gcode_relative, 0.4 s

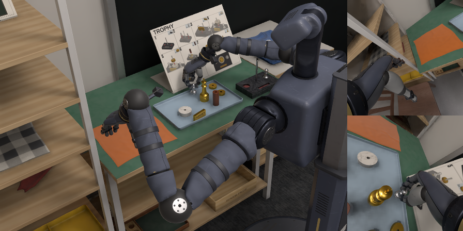R 651 -124 825, 0 0 -100, 69 73 0, 10, tips 15 33 125, 24 58 126, 7 58 125, -10 40 66, -21 39 59. L 407 454 1009, 0 0 -100, -100 0 0, 96, tips 15 12 123, 21 -106 124, 4 -106 125, -13 -107 122, -28 -104 102. Base. Camera -546 1112 1918, 59 -55 -59, -71 -70 -6

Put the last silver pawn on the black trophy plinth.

T1 G91 G1 X-0.1 Y-0.6 Z3.0 A0.0 B0.0 C0.0 S0.0
T1 M100 (thumb) 0.0 2.9 -1.4
T1 M100 (index) 0.0 -1.9 -1.0
T1 M100 (middle) -1.0 -2.5 -1.6
T1 M100 (ring) 0.0 -0.1 -3.5
T1 M100 (little) 1.0 0.0 -4.1
